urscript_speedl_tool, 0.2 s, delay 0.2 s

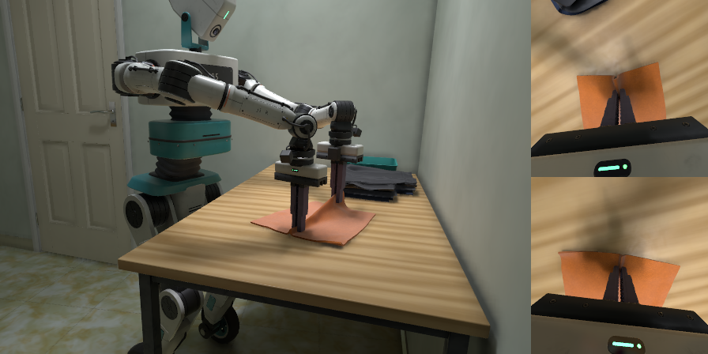R 91 325 866, 0 100 0, -79 1 61, 5. L 221 294 1029, 0 100 0, 79 0 -61, 5. Base. Camera 1120, 0 22 98, 100 -2 0

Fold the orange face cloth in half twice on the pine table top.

speedl(in_tool([-0.002, 0.001, -0.045, 0.00, 0.00, 0.00]), a=5) # right
rq_move(241) # right
speedl(in_tool([0.003, 0.000, -0.011, 0.00, 0.00, 0.00]), a=5) # left
rq_move(250) # left
set_base([0.000, 0.000, 0.00])
